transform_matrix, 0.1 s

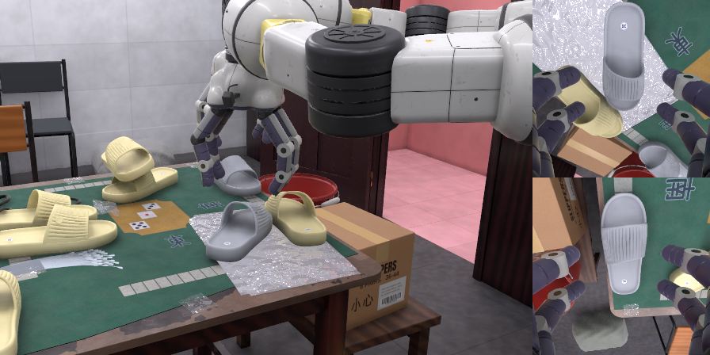R 969 -219 141, 5 0 -100, 67 74 3, 118, tips 29 -73 234, 29 71 234, -29 71 234, -29 -72 235. L 809 108 141, 0 0 -100, 100 4 0, 119, tips 29 72 235, 29 -72 235, -29 -72 235, -29 72 235. Camera 363 1195 517, 33 -89 -31, -94 -35 2
right matrix: -0.743 0.668 0.049 0.969 0.668 0.744 -0.001 -0.219 -0.037 0.032 -0.999 0.141; gripper: 0.118; thumb: 0.029 -0.073 0.234; index: 0.029 0.071 0.234; middle: -0.029 0.071 0.234; ring: -0.029 -0.072 0.235
left matrix: -0.043 0.999 -0.001 0.809 0.999 0.043 0.000 0.108 0.000 -0.001 -1.000 0.141; gripper: 0.119; thumb: 0.029 0.072 0.235; index: 0.029 -0.072 0.235; middle: -0.029 -0.072 0.235; ring: -0.029 0.072 0.235

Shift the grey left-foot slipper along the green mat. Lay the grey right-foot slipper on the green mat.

right matrix: -0.744 0.666 0.052 0.971 0.667 0.745 0.002 -0.217 -0.037 0.037 -0.999 0.135; thumb: 0.029 -0.072 0.235; index: 0.029 0.072 0.234; middle: -0.029 0.072 0.234; ring: -0.029 -0.072 0.234
left matrix: -0.044 0.999 -0.001 0.810 0.999 0.044 -0.001 0.110 -0.001 -0.001 -1.000 0.135; index: 0.029 -0.073 0.235; ring: -0.029 0.073 0.235
